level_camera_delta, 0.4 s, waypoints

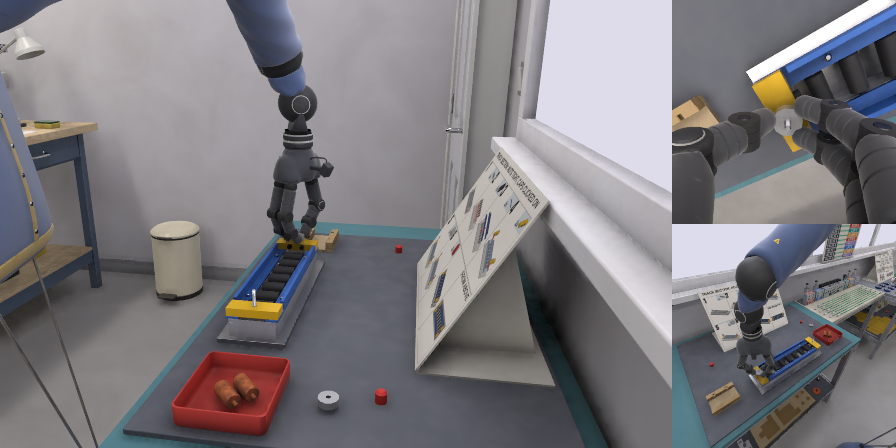R -74 352 1063, 0 100 0, -65 0 -76, 15, tips 0 -19 177, 15 18 178, -15 19 178. Base. Camera 442, 0 30 95, 100 -1 0

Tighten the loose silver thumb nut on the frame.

R500500498500592500485t500512495i500492497m500491496 B500500500
